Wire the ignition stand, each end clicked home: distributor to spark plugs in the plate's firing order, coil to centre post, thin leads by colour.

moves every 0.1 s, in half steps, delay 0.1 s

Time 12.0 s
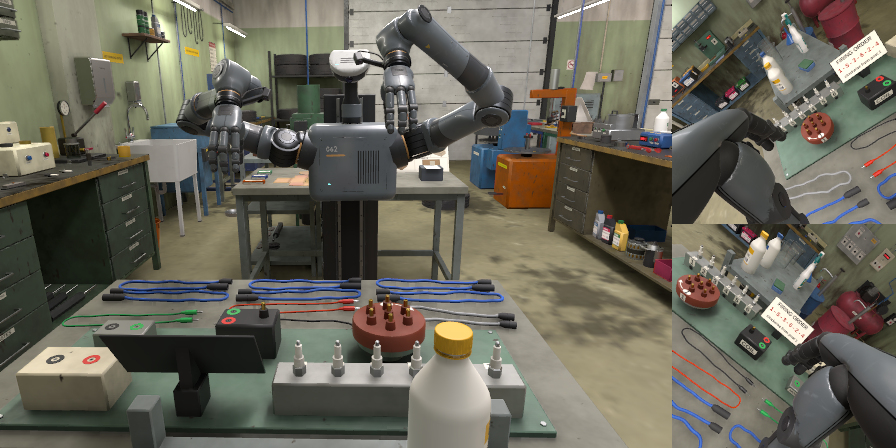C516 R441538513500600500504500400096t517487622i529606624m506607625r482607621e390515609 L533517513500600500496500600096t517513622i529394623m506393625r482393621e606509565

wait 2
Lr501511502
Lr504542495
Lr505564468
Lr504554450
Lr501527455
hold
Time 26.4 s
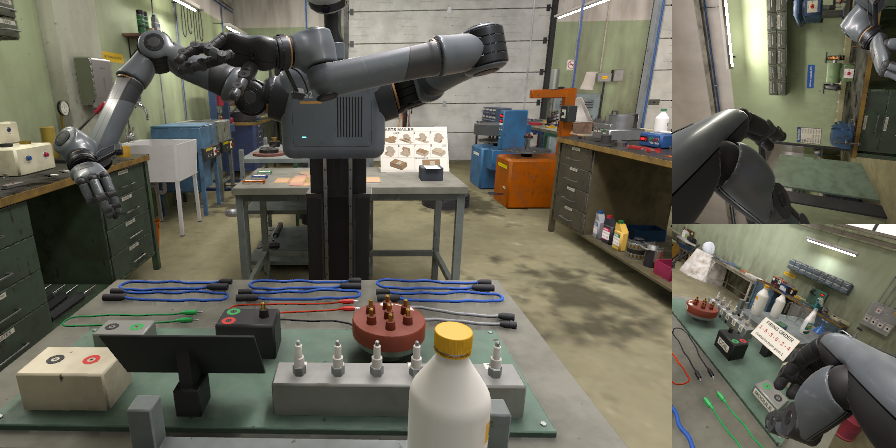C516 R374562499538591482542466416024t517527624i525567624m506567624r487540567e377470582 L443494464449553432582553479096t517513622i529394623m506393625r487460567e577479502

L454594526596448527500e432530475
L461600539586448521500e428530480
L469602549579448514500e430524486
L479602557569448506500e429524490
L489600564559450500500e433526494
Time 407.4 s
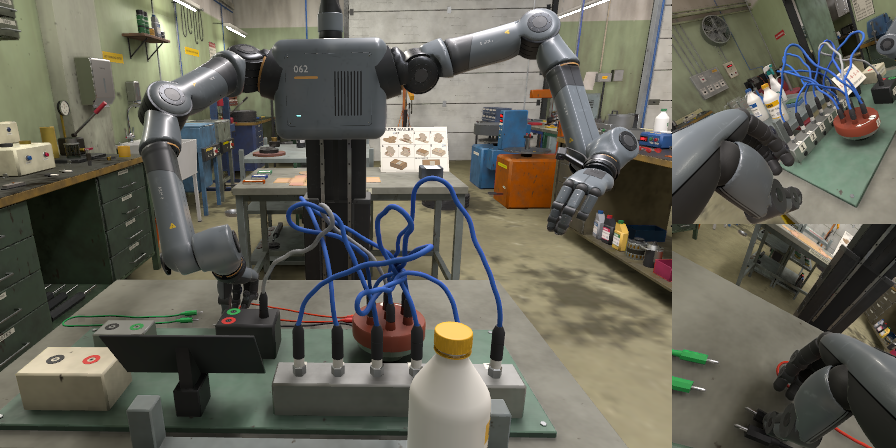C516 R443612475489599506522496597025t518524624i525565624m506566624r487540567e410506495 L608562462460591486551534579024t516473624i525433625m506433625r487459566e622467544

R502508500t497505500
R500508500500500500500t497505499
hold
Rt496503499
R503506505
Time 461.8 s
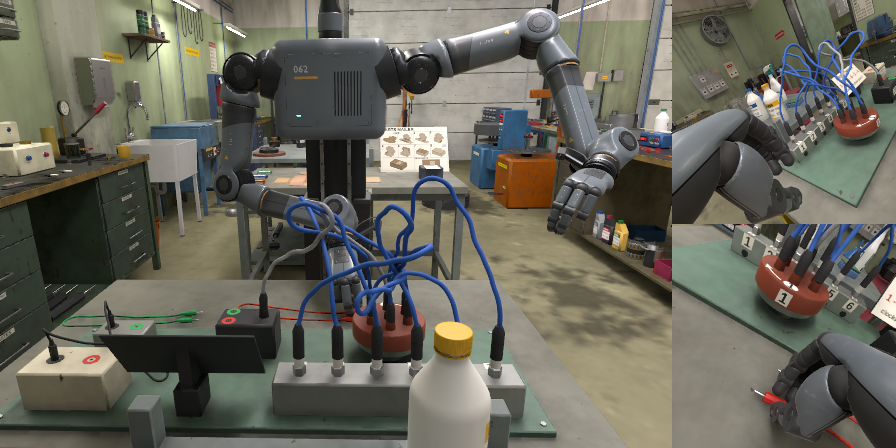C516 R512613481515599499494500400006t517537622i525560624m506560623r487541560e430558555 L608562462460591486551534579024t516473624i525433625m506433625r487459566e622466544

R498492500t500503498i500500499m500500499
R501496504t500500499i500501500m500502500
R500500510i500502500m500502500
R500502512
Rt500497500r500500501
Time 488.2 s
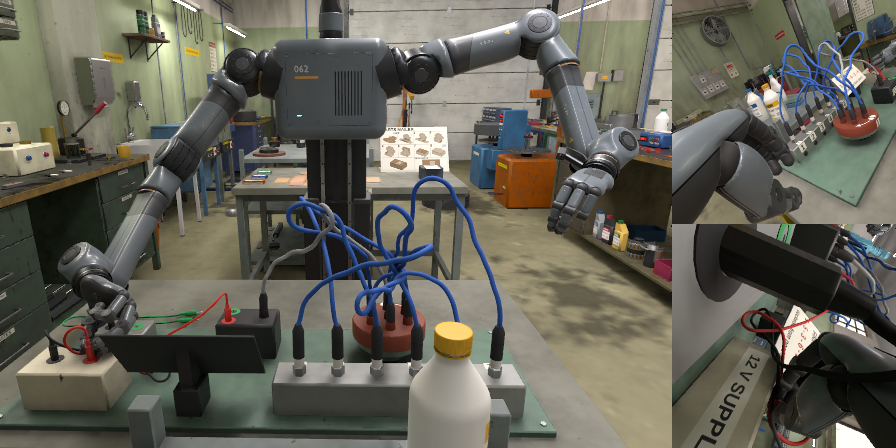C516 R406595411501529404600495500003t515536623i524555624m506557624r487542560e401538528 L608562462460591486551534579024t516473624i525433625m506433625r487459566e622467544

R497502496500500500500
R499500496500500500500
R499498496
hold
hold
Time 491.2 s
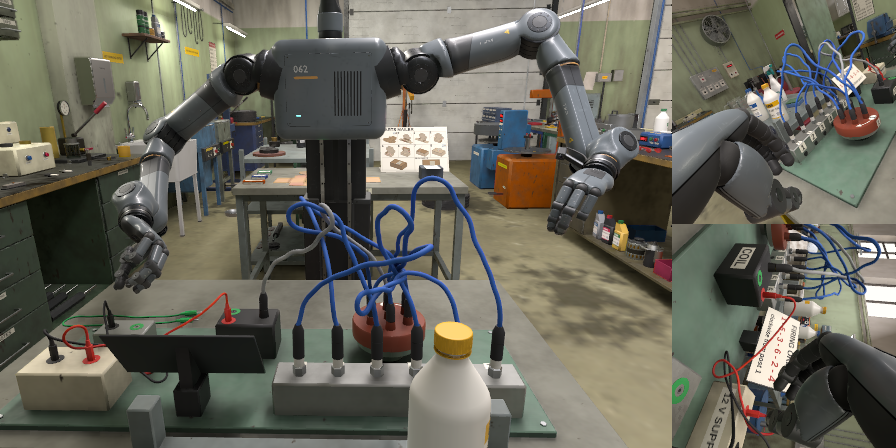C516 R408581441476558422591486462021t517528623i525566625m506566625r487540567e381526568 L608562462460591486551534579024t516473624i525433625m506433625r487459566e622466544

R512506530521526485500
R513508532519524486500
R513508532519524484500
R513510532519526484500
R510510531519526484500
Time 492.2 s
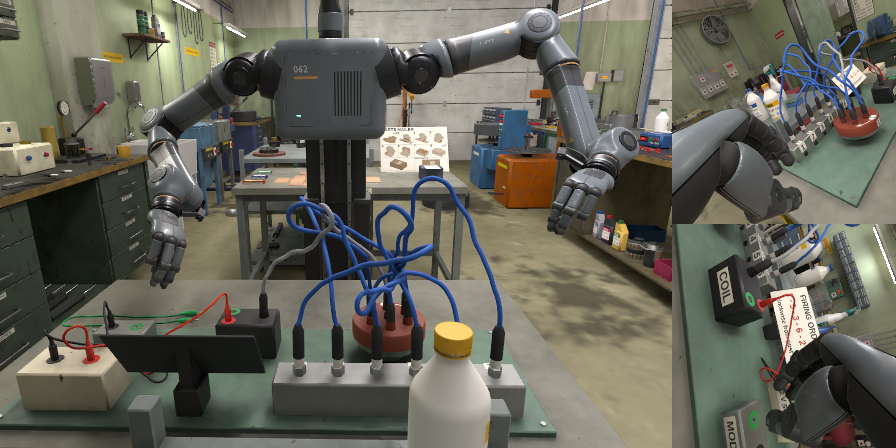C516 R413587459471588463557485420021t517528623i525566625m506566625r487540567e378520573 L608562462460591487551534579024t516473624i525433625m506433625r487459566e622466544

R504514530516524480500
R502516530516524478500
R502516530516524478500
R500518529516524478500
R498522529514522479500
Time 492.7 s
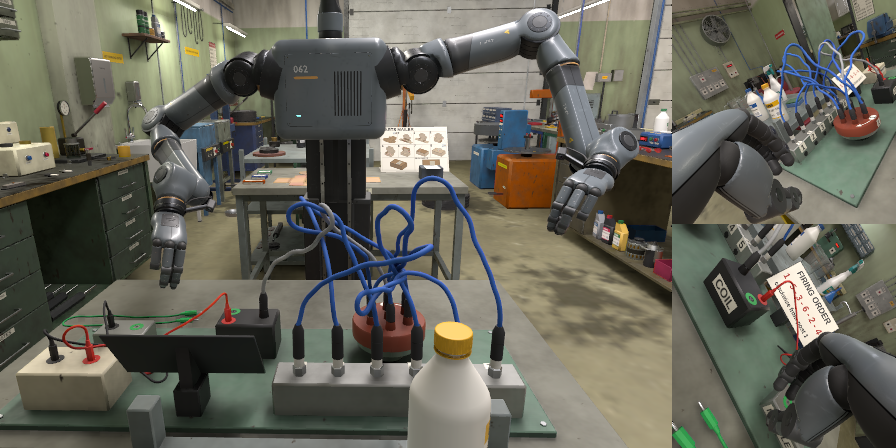C516 R415591468483597483535490407021t517528623i525566625m506566625r487540567e378519576 L608562462460591487551534579024t516473624i525433625m506433625r487459566e622466544

R499524525514522477500
R499528523514524477500
R500532518512522477500
R499538516509520476500
R500538510508516480500
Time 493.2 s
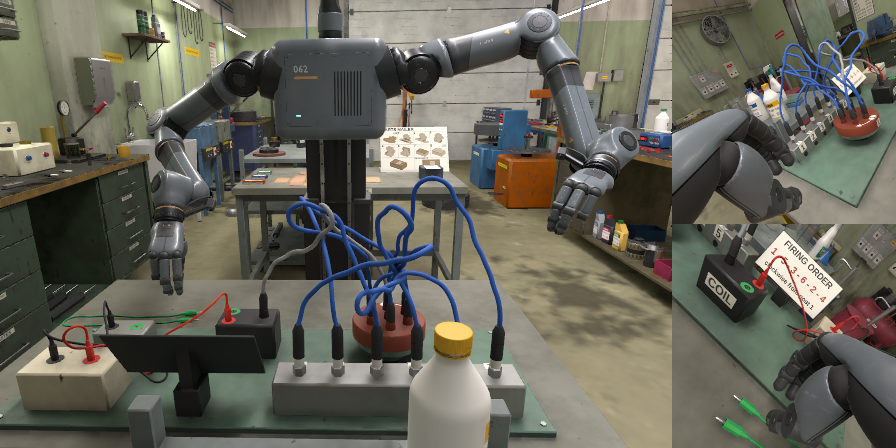C516 R415598475502600498513497401021t517528623i525566625m506566625r487540567e380521579 L608562462460591486551534579024t516473624i525433625m506433625r487459566e622466544

R501532504506512489500
R502518500
hold
hold
hold
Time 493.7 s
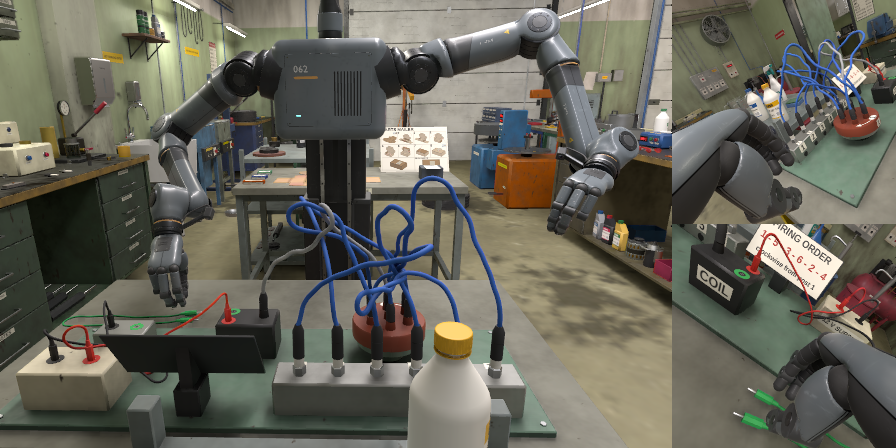C516 R416605477512599501504501400021t517528623i525566625m506566625r487540567e382525580 L608562462460591487551534579024t516473624i525433625m506433625r487459566e622466544

hold
R504520481
R509540465498498502500
R508542472
R504536489
R500524500500500502500
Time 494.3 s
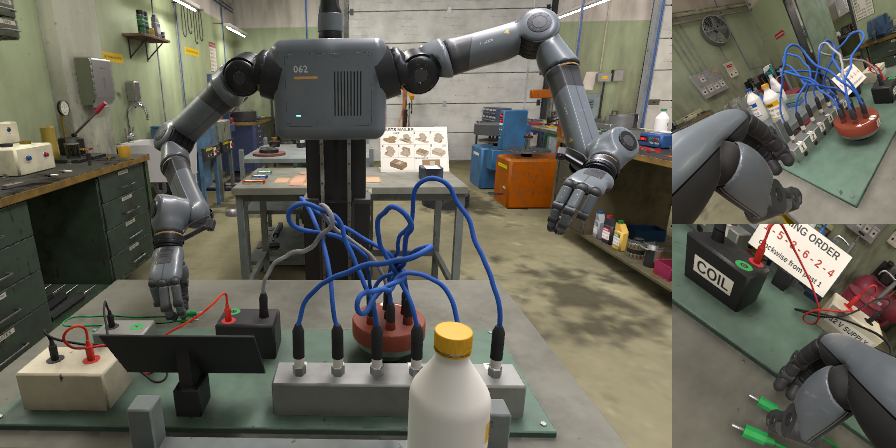C516 R417611472511599501505500400021t517528623i525566625m506566625r487540567e385530575 L608562462460591487551534579024t516473624i525433625m506433625r487459566e622466544

R501514504
R500506502
hold
hold
Rt500504501i500496500m500496501
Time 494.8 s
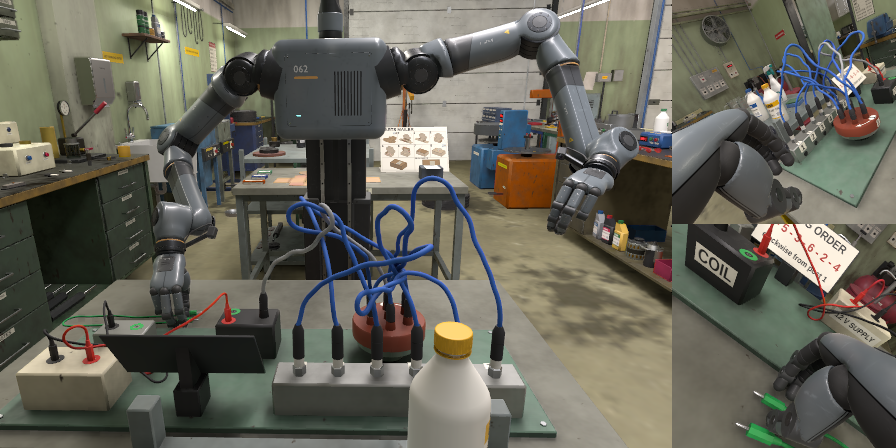C516 R418614471510599500505500400021t517528623i525566625m506565624r487540567e387532575 L608562462460591486551534579024t516473624i525433625m506433625r487459566e622466544

hold
Rt500504500i500495500
R501506504t500506500i500495500m500495500
Rt500506500i500495500m500495500
Ri500495500
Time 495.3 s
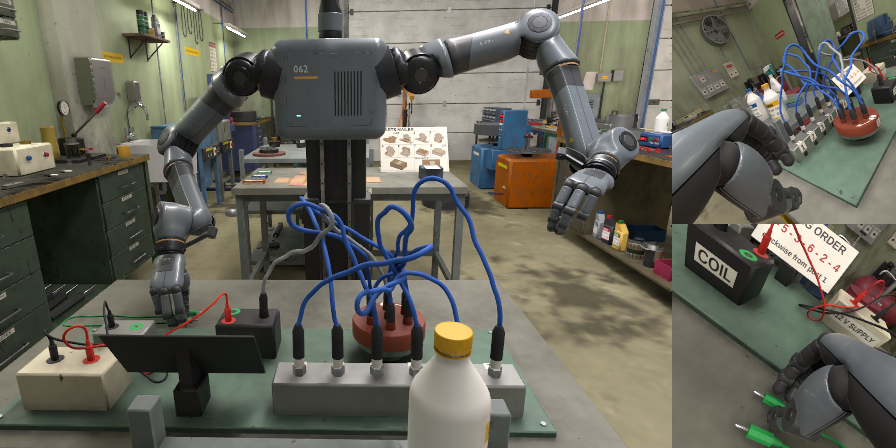C516 R418614471510600500505500400011t517532624i525561625m506561624r487540567e387533575 L608562462460591486551534579024t516473624i525433625m506433625r487459566e622466544

Rt500500499i500499500m500496501
Rt500504499i500498499m500499500
Rt501509497i500496498m500498499r500500498
Rt501515496i500494498m500497498r500500497
Rt502515495m500496498
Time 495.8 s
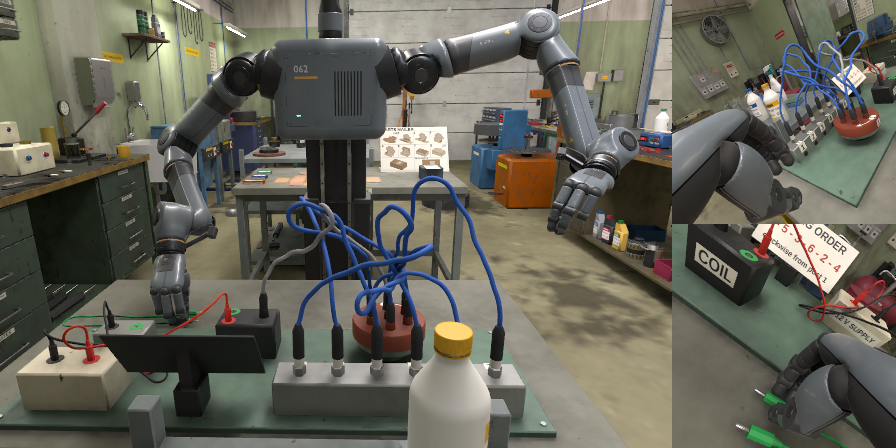C516 R418614471510600500505500400006t517535624i524558625m506557624r487540566e387533575 L608562462460591486551534579024t516473624i525433625m506433625r487459566e622466544

Ri499493498m500495498r500500497
Rt502512496r500500497
hold
Rr500500497
hold
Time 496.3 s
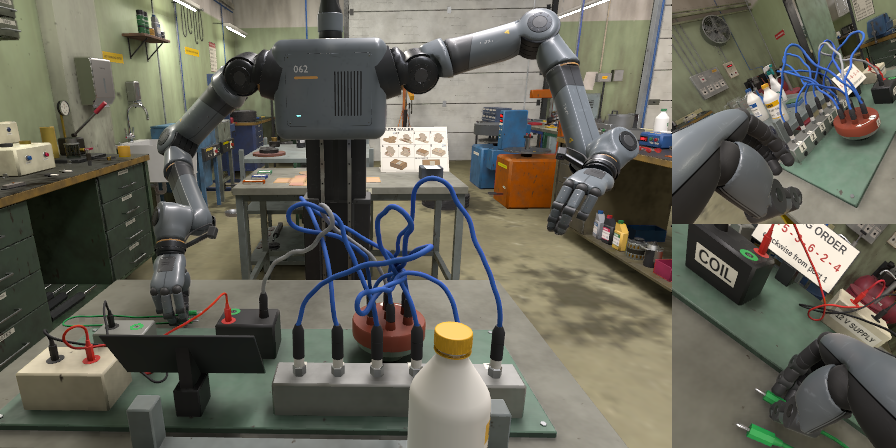C516 R418614471510599500505500400004t517537623i525558625m506557624r487540561e387533575 L608562462460591486551534579024t516473624i525433625m506433625r487459566e622466544

hold
Rr500501498
R498504502
R498502502
R498500502r500501498
R498496502
R500492502
R500486500
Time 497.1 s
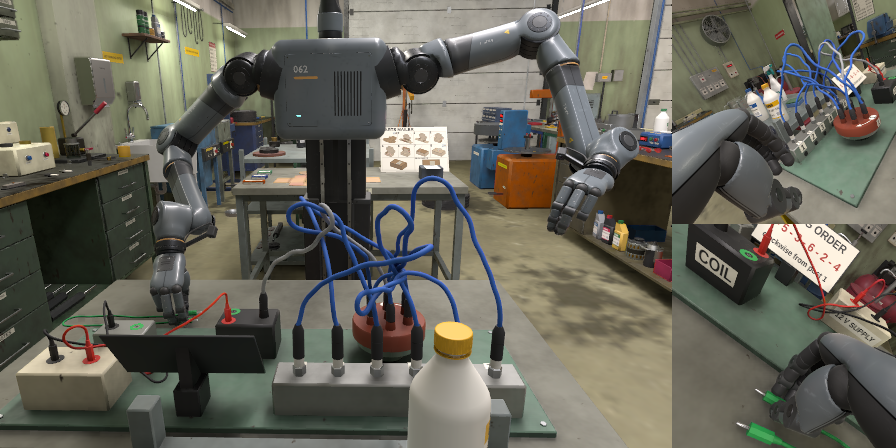C516 R418614472510599501505500400004t517537623i524558625m506557624r487542557e386532575 L608562462460591487551534579024t516473624i525433625m506433625r487459566e622466544

R500472500
R500452500
R502454500
R502476500
hold
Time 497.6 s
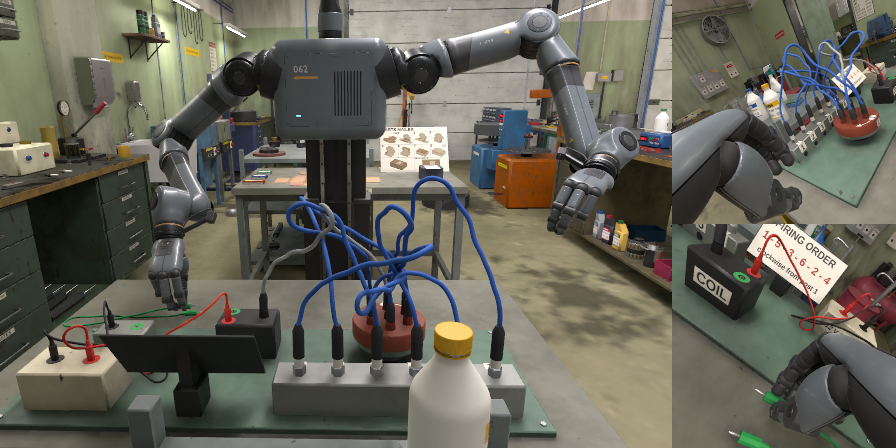C516 R418605472510599501505500400004t517537623i524558625m506557624r487542556e383528576 L608562462460591487551534579024t516473624i525433625m506433625r487459566e622466544

hold
hold
R500482500499496504500
R500466498498490509500
R499464496497482515500
R501472496498476521500
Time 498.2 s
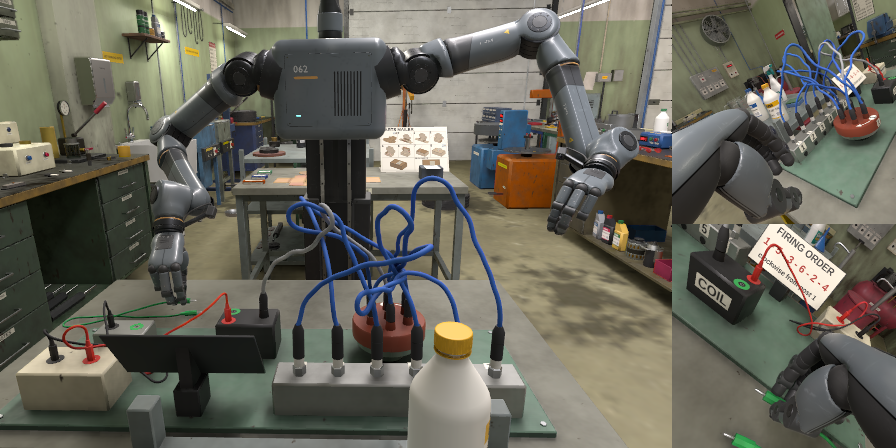C516 R417601471507600500508500400004t517537623i524558625m506557624r487542556e382525576 L608562462460591487551534579024t516473624i525433625m506433625r487459566e622466544

R499476496497474525500
R499478494495474524500
R499478494492474522500
R496480493492474522500e487478486
R494484493490476522500e487478488
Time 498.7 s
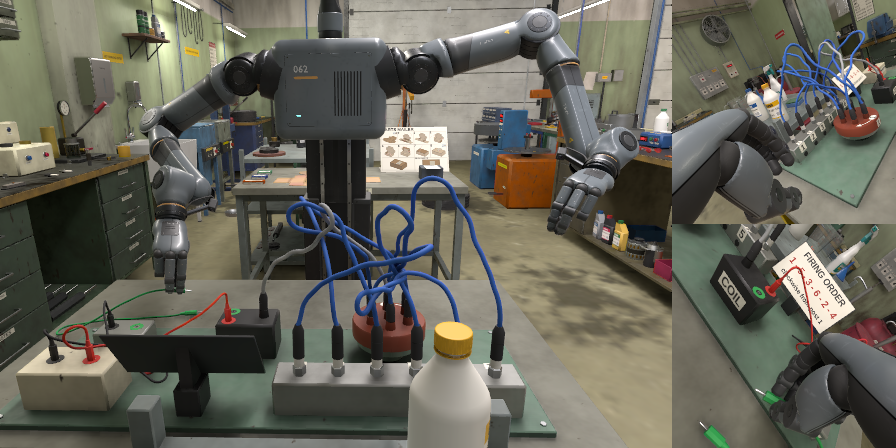C516 R417594470486599495531499405004t517537623i524558625m506557624r487542556e377519572 L608562462460591487551534579024t516473624i525433625m506433625r487459566e622466544

R494484491488476523500e491482494
R494486491488474523500e493486497
R494488491488474521500
R492488491488474519500
R492490491486474519500m500494497r500501500
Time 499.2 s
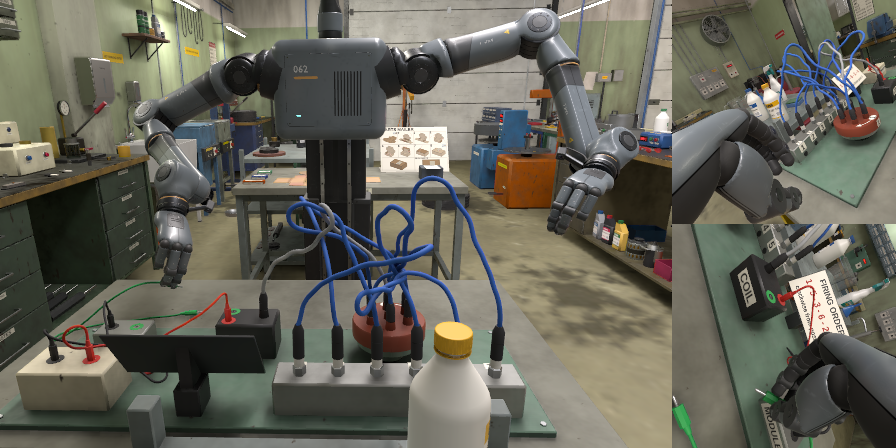C516 R414590467469593479553499415004t517537623i524558625m506557624r487542556e375515570 L608562462460591487551534579024t516473624i525433625m506433625r487459566e622466544

R490494492484474520500
R490496492483474518500
R490496492483474516500
R490498490481474516500
R488502490481476516500
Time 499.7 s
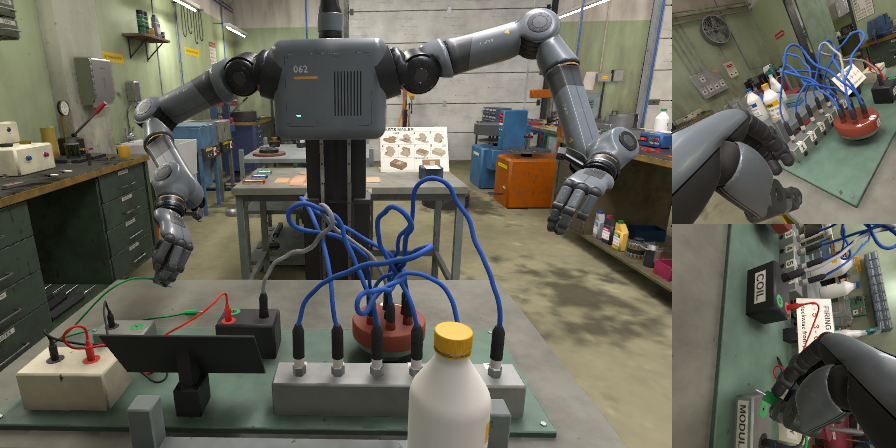C516 R412588464462582457573498431004t517537623i524558625m506557624r486543556e375513573 L608562462460591486551534579024t516473624i525433625m506433625r487459566e622466544

R490502492481476514500
R490504492480474512500
R488506492478474513500
R486508493478474511500
R486510493478474511500
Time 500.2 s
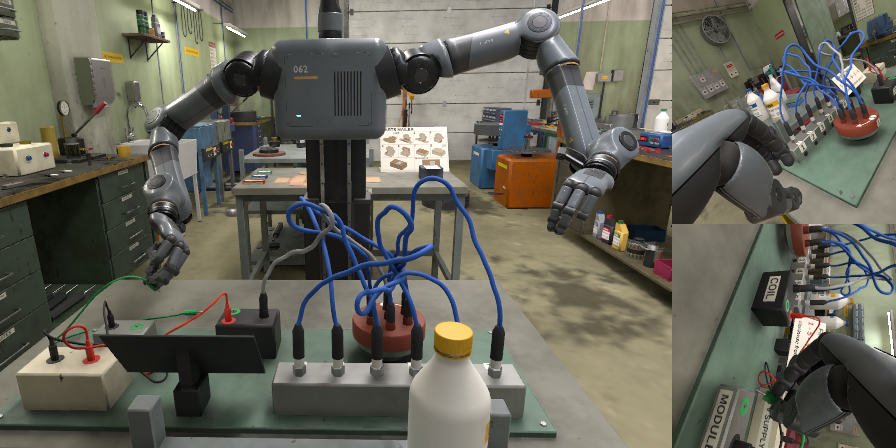C516 R409588461465567434587498451004t517537623i524558625m506557624r486543556e379520579 L608562462460591487551534579024t516473624i525433625m506433625r487459566e622466544

R488510490477476509500
R489510488477476507500
R489512486477474507500
R490512484477474507500
R490514482477474505500
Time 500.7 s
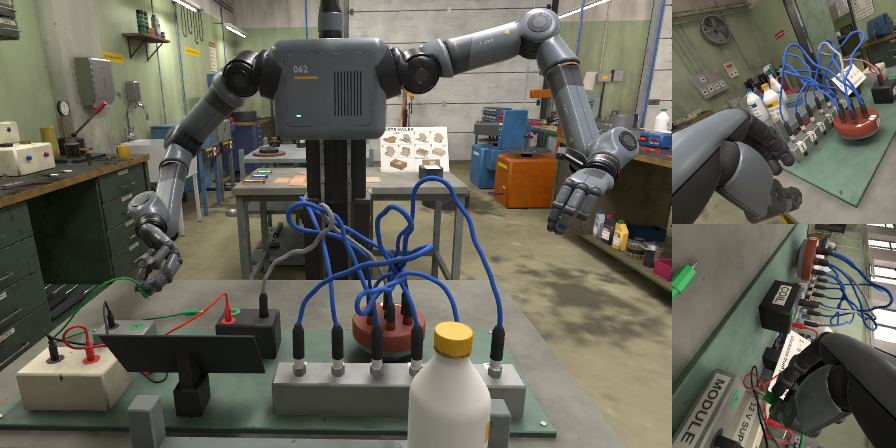C516 R407590457479548415596497474004t517537623i524558625m506557624r486543556e389532583 L608562462460591486551534579024t516473624i525433625m506433625r487459566e622466544

R492514479476474503500
R493514477476476501500
R493514475476476501500t501513496m500495498
R495514475482482502500
R499510476490490500500
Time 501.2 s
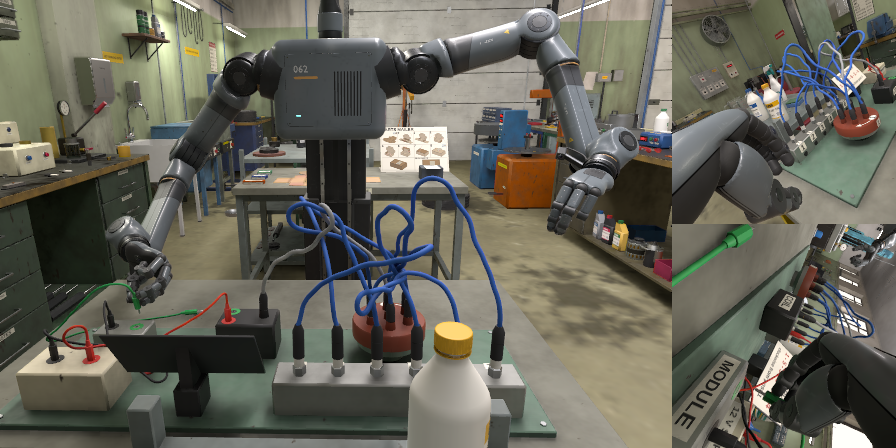C516 R405593451499526404600496498004t517537623i524558625m506557624r486543556e394540573 L608562462460591486551534579024t516473624i525433625m506433625r487459566e622466544

R501506485
R501502496500498500500
hold
hold
R499508504500500502500
